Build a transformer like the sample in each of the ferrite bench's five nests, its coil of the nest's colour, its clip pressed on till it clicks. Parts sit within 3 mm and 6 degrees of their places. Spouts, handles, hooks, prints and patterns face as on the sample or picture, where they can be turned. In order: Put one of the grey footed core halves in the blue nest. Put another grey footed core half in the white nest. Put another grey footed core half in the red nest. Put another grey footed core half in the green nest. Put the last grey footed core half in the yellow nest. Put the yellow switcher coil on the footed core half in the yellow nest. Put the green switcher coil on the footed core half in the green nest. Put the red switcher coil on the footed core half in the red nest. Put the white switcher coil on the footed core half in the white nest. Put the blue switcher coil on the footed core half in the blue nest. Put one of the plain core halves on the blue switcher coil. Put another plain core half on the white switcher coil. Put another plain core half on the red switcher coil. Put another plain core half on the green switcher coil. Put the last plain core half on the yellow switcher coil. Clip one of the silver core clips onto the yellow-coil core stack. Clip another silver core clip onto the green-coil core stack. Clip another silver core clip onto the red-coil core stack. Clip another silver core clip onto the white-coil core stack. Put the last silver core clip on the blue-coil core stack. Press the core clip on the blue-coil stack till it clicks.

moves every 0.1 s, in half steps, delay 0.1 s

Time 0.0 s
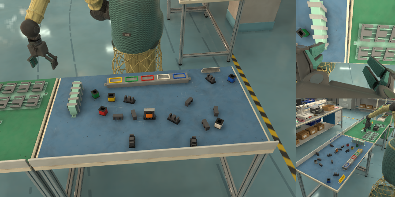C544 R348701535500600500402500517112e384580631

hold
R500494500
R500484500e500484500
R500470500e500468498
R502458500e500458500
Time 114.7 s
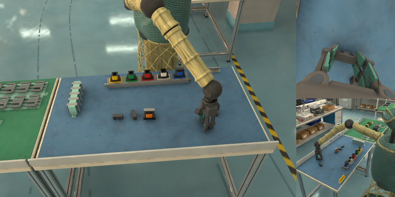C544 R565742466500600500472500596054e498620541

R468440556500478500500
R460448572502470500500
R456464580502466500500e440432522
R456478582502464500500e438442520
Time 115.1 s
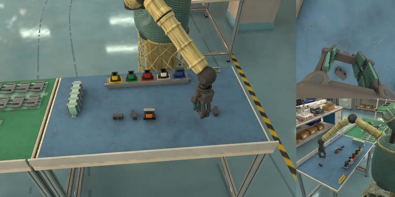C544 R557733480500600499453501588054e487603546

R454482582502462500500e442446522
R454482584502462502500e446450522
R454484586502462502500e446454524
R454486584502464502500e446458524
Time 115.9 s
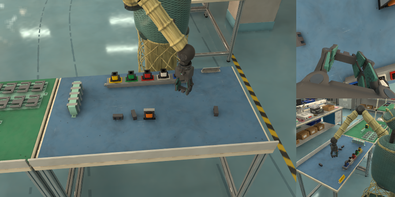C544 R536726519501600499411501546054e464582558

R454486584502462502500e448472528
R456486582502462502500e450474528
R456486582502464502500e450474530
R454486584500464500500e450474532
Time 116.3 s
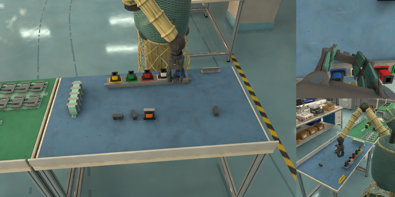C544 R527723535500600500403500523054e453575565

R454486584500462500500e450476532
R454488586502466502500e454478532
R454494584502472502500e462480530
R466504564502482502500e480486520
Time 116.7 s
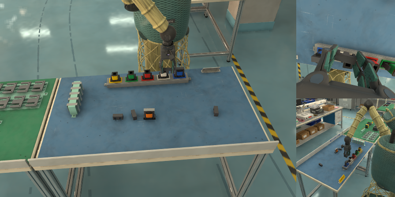C544 R517721553500600499400500497054e444570572

R478512540502492500500
R490512518
hold
R500500502
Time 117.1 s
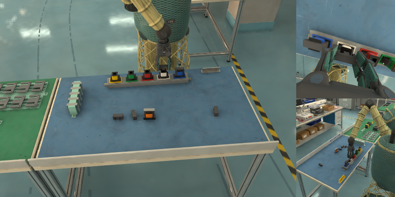C544 R514723559501600500400501493054e443569573

hold
hold
hold
R502504500
R502510500
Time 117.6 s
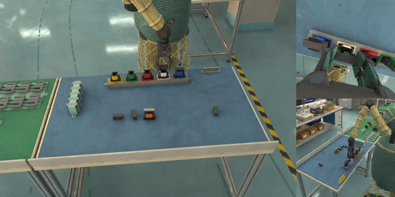C544 R514723559501600500400501493054e444569573

R502514500
R500514500
R498514500
R500514500
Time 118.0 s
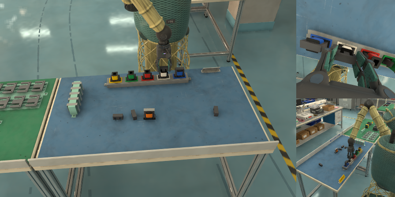C544 R514727559500600500400501494054e447570571

R502514500
R502512500e512506492
R500510500e508504492
R500508500e508504494
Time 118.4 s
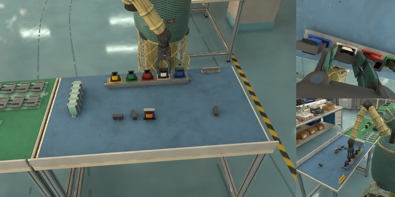C544 R514730559500600500400500493054e449571569

Re504502498
hold
R500502500500500502500
hold
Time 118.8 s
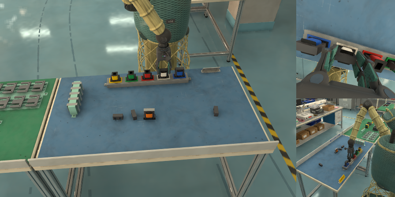C544 R514730559501600500400501493054e449571569

R500504500500500502515
hold
hold
hold
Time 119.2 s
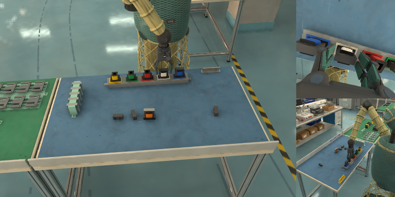C544 R514731559500600500400500493070e450571569

R500496502
R500482502e480494510
R502466498e466492516
R512456488500498500500e466492514
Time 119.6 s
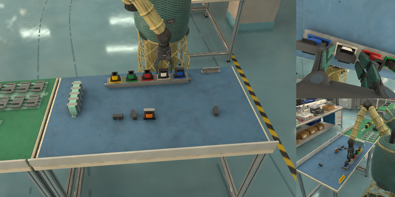C544 R514727559500600500400500493070e447570571

R526458476500492500504e474500506
R544474458500480500500e490518484
R558492442500470500500e506536462
R560504438500466500500e518544454
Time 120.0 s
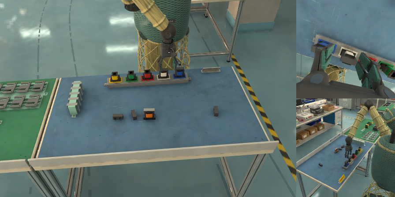C544 R523721550500600500402500479074e444574568

R558510440500464500500e522546454
R558512444500464498500e524546456
R558512444500464498500e526546458
R556514442498464500500e526546460
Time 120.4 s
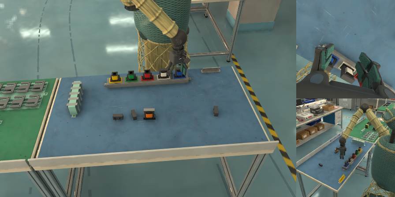C544 R535723537500600501411500453074e450584558

R556514442498464500500e528548462
R558512444498464500500e530546464
R556512444498464498500
R556512444500464498500
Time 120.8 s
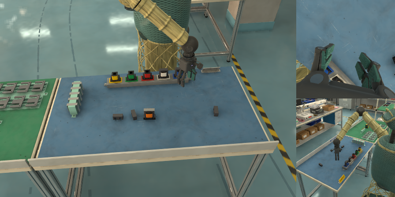C544 R548726524500600500428500431074e456595550

R556514444500464500500
R556514442498464500500e538550470
R558512444498464500500e536552472
R556512444498464500500e538552474
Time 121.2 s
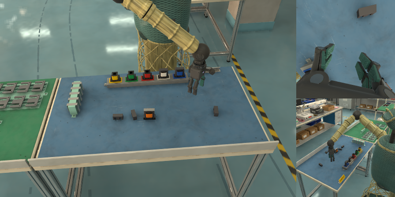C544 R561729511500600501450500413074e465606543

R556514444498464498500
R558512444498464498500
R558512442498466500500
R560516440498466500500e552558482
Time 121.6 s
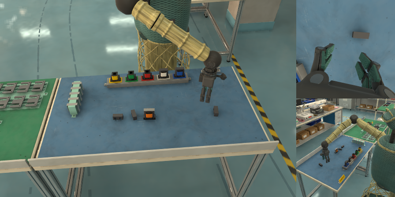C544 R573731499500600500475500403074e475617538

R558524442498470500500
R544528454498480498500
R528526472
R512514488498498500500
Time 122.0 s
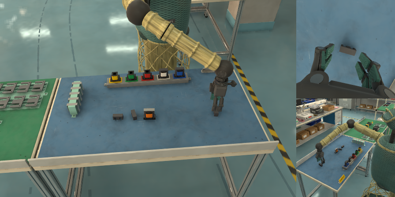C544 R583737489500600501491501400074e484629536

hold
hold
hold
R500500500
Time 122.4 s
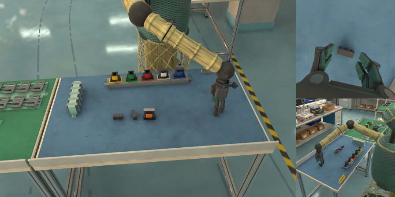C544 R583738488500600500491500400074e485629536

R500502500
R502512500500502500500
R502522500500504500500
R500530500
R500532500
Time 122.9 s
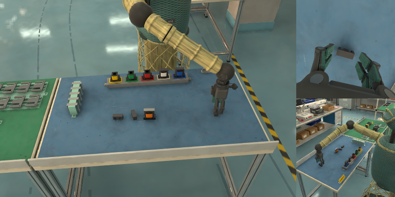C544 R584741488500600500490500401074e487631535

R500526502e502518496
R502518502e496518496
R502510500e498510498
R500504500e500502500
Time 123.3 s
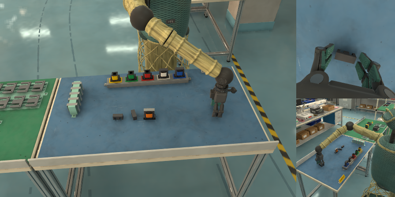C544 R584746488500600500490500401074e487634534

R500502500
hold
R500500500500500500460
R500500500500500500460
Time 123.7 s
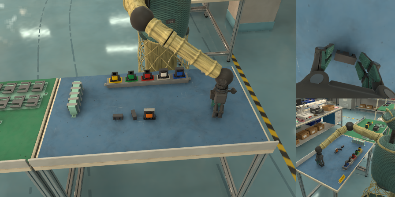C544 R583747488500600500490500401074e487635534

R500500500500500500460
R500500500500500500460
R500496502500500500490
R496482504500500500490
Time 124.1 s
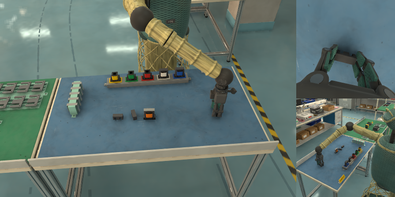C544 R583747488500600500490500401054e487634534

R488464508500502500490
R464452526500510500500
R438450546500520500500
R422458558500530498500e422434514
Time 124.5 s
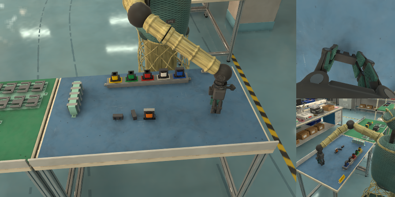C544 R578739492500600499484499401054e479623537

R418468560502536500500
R416478560502538500500
R416480562502540500500e432440526
R416478562502540502500e432446528
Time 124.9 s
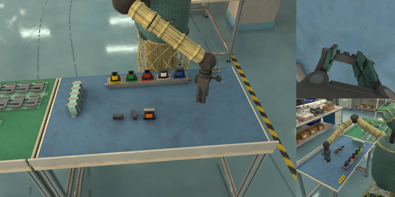C544 R560733505501600499458499409054e462609542

R416478562502538502500
R416480562502538500500
R416480562502538500500
R416480562502540502500e438450540
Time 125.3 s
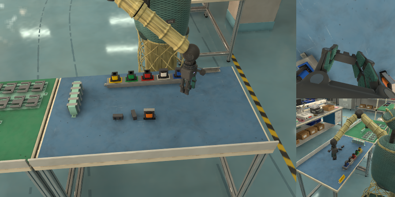C544 R541728519501600499434500425054e448596550

R416480562502540502500e436454542
R416480562502538500500e438454548
R416478562502538500500e440454552
R416478562502540502500e440456556
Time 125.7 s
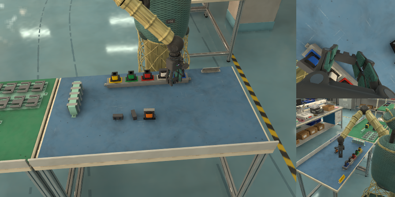C544 R523724532501600499415501448054e434586560

R416480562502540502500e442458558
R416482562502538502500e440460560
R416482560500538502500e440464562
R414490562500534500500
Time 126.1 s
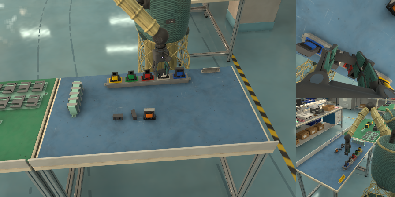C544 R505720546501600500403500475054e421577574

R420500560502528500500
R442516542502518502500
R468526522
R488518508
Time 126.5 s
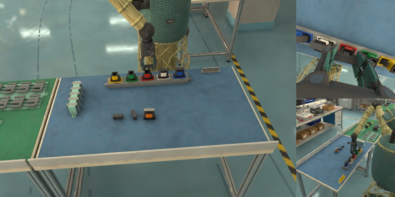C544 R490721557501600500400501492054e413574581

hold
R500498502500502500500
hold
R502500500
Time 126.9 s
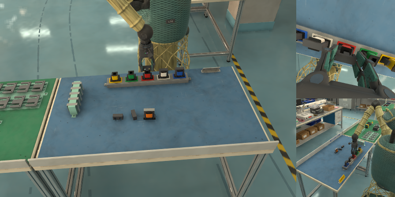C544 R489723557500600500400500493054e414574581

hold
R500506500e500506494
R500512498e504508488
R500514498e508506488
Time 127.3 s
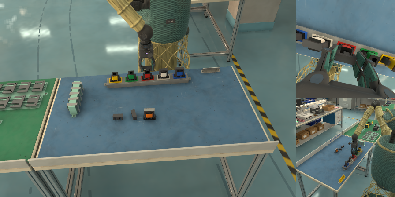C544 R489724557500600500400500493054e414575580

R502514500e510504490
R502514502e510506490
R500514500e508506490
R500512500e508506490
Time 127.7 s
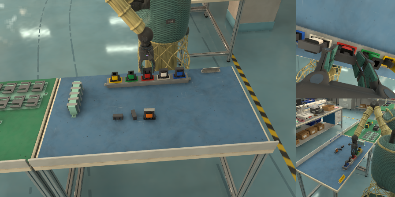C544 R489727557500600500400500493054e416576577

R500512500e508506490
R500510500e508504492
R500506500e506504494
Re502504498
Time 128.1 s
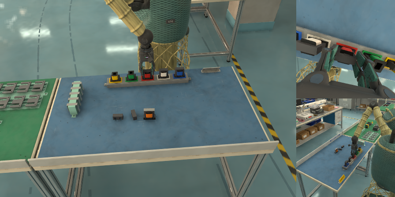C544 R489730557500600500400500493054e418577575

hold
hold
hold
R500502500500500500515
hold
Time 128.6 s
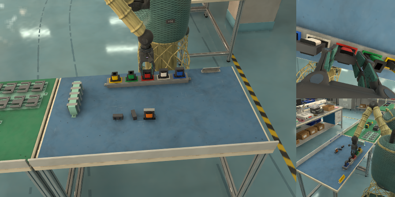C544 R489730557500600500400500493055e418577575

hold
R502500502
R502490502
R500472500
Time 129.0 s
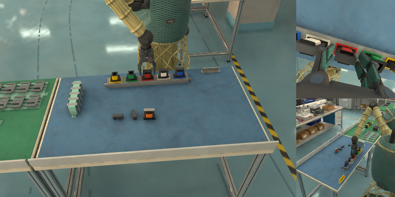C544 R489730557500600500400500493070e418577576

R496460488500504500504e472490528
R492458466500508500500e464498526
R488466442500518500500e470502518
R484478430500530500500e484504506
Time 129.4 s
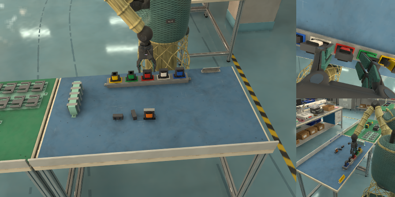C544 R487721550500600500400500501074e411576581

R484486428500536500500e494506498
R484490428500538500500e502504494
R484490428498536500500e506504492
R482490428498536500500e506504490
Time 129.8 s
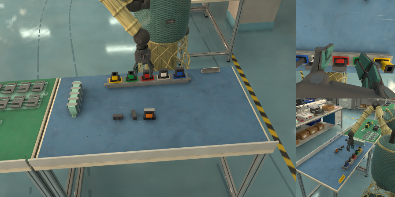C544 R484719536500600501403500525073e411577580

R482490430500538500500e510504488
R484492430500538500500e512506488
R484492428498538502500e514506486
R482492428498538502500
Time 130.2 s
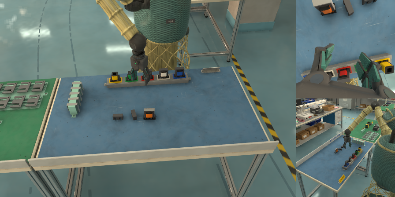C544 R480717518500600500416500555074e413579577

R484496428498536500500
R484502428498536500500e518512476
R484508430498538500500e518516474
R484514430498538500500
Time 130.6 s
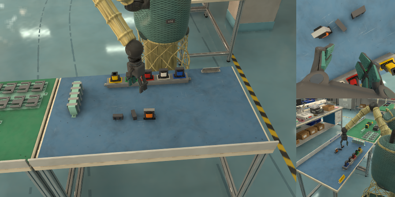C544 R476717504500600500433500574074e417582572

R484524434500536500500
R486534438500536500500
R488550448498536500500e528532460
R490564460498536500500e530536458
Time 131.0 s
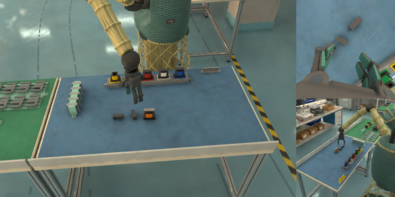C544 R473723489500600501457499590074e423588563

R494566474498530500500e528534462
R498558486498516500500e522528472
R500538498498506500500e512518484
hold
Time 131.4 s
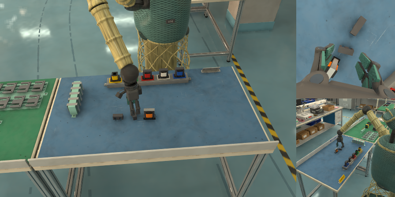C544 R472737484500600501474500596074e427594557

R502500502
hold
hold
R498514500500496500500
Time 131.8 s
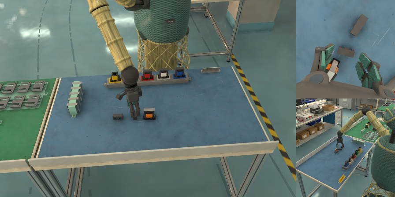C544 R472738484500600500474500597073e428594557

R498526500500494500500
R498532500
R500530500
R502524502
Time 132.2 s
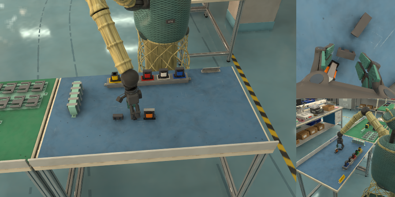C544 R471743484500600500471500596074e429598554

R502516502e500512492
R500510500
hold
hold
